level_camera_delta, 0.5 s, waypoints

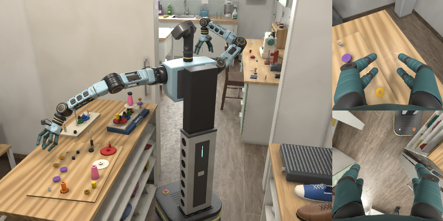R 286 582 2256, 0 100 0, -90 0 -43, 112, tips 19 -66 131, 19 66 131, -19 66 131, -19 -66 131. L -657 857 1350, -45 72 -53, -76 0 64, 44, tips 19 30 131, 19 -30 131, -19 -30 131, -19 30 131. Base. Camera 979, 0 43 90, 100 1 0

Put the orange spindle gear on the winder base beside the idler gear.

R501499499500500500500 L500500499500500500500t500501500i500499500m500500500r500500500 B490504641
